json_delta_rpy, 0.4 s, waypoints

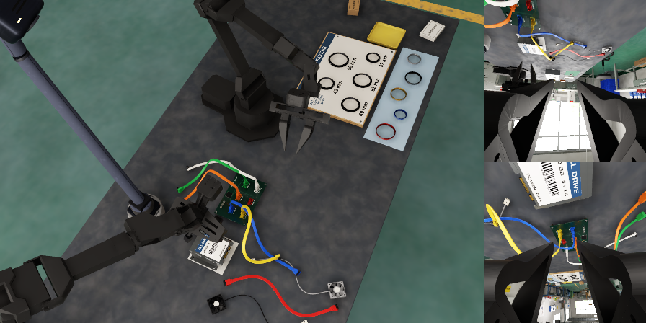R 217 57 125, 1 52 -85, -100 3 0, 29. L 305 292 230, 22 -79 -58, 97 26 1, 29. Camera 643 -286 1234, -35 40 -85, 82 57 -7

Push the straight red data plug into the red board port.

{"right": {"position": {"x": 19.9, "y": -87.8, "z": -9.3}, "rotation": {"roll": 2.3, "pitch": -0.2, "yaw": -10.2}}, "left": {"position": {"x": 0.1, "y": -0.1, "z": 0.1}, "grip": 0.44}}
